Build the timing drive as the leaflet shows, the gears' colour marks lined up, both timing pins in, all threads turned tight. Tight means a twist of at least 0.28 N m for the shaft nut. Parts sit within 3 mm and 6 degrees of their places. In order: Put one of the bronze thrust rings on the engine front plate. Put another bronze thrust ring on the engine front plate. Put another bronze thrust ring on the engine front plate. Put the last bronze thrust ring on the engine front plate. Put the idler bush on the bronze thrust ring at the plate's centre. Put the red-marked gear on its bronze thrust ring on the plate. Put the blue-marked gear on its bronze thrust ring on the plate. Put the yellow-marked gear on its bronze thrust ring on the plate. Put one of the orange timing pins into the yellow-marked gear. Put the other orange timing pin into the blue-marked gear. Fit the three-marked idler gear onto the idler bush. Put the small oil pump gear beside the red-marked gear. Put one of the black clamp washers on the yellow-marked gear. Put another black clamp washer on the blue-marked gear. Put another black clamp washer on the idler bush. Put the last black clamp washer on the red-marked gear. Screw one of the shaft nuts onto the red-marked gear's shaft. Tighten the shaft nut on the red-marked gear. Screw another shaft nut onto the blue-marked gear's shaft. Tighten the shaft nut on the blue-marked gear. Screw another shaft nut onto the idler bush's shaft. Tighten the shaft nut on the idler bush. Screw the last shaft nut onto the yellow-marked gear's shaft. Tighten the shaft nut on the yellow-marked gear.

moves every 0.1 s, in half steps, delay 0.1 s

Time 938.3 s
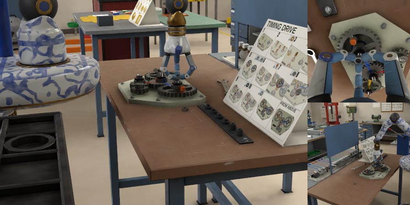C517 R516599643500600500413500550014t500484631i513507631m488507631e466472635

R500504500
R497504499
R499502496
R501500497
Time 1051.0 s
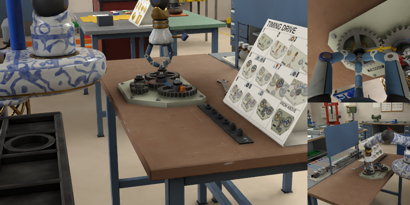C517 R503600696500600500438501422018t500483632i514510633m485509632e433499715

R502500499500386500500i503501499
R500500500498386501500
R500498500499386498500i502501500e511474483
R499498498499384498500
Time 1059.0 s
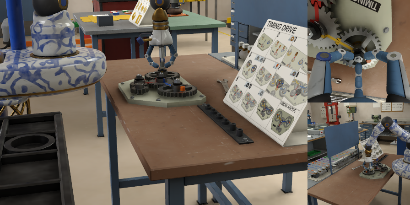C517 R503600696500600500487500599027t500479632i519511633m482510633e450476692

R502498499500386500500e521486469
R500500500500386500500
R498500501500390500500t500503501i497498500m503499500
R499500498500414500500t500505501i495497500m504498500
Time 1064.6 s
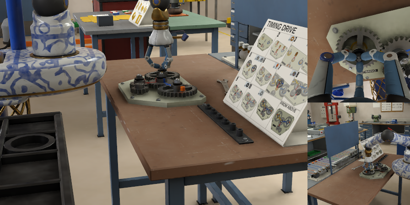C517 R503600696500600500451500413015t500485633i515507633m489509632e434499715

R503500501500508500500
R503500501500510500500
R503500501500510500500
R503500501500510500500i479492484m514483484
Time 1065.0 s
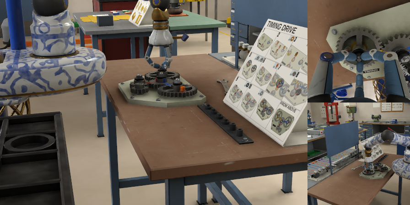C517 R503600696500600500446500416015t500485633i515507633m489510632e434500715

R503500501500510500500
R503500501500510500500
R500500500500498500500
hold
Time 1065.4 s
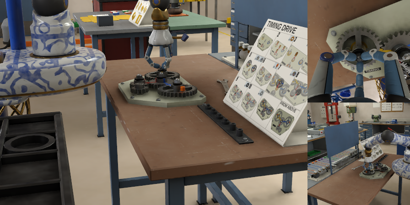C517 R503600696500600500442500419015t500485633i515506633m489510632e434500715

Ri477493483
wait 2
Rt500509493i484494489m511488489
Rt500503498i495498497m503496497
Rt500499500i501500500m499500500
R500496500i500501500
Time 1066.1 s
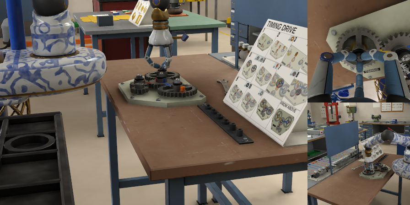C517 R503600696500600500444500417015t500485633i515506633m489509632e434500715

R500482500t500498500i501501500m499501500
R499466498t500498500i502501500m498501500
R488444491501498502500t500494500i505503500m494503500e480468490
R472424482501494502500t500490501i508506500m490504500e462452484
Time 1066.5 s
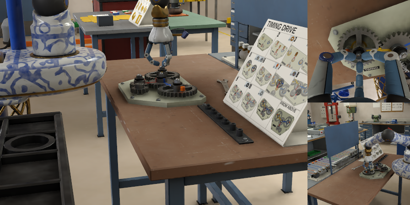C517 R503597696500600500444500417018t500483633i516507633m488510632e433497714

R453410470500488500500t500486501i512508501m486506501e445436475
R439404460498484501500t500486505i514509507m484507507e433428466
R437412459499480503500t500489506i510506506e431432461
R442424463499478503500e437444461
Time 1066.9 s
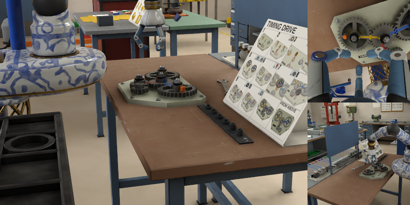C517 R495579690501600501450501413047t500468635i528515635m473516635e422485709

R453438470499478503500t500497502
R464452477499480503500t500497502i500501501
R475468483499482503500t500499500
R486480490496484501500t500501499
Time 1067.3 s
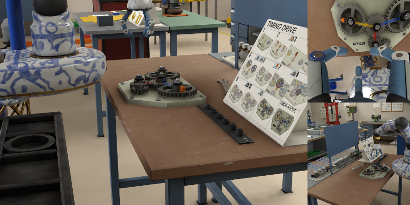C517 R484565684500600501464501407060t500461640i533519639m467519639e410474701

R494490496t500501499
R497496499
hold
hold
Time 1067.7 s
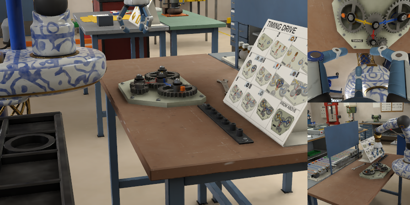C517 R482562683500600500470500404060t500462639i533519640m467519639e408472699

hold
hold
hold
hold
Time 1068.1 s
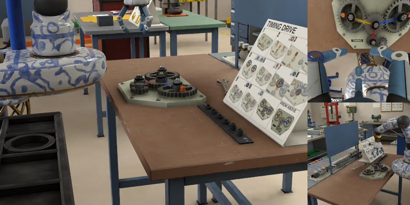C517 R482562683500600500470499405060t500462639i533519640m467519639e408473699

hold
hold
hold
hold
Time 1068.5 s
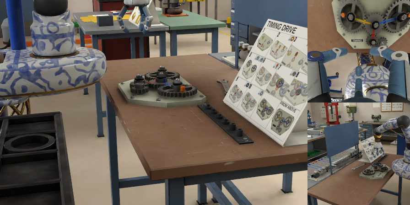C517 R482562683500600500470499405060t500462639i533519640m467519639e408473699

done
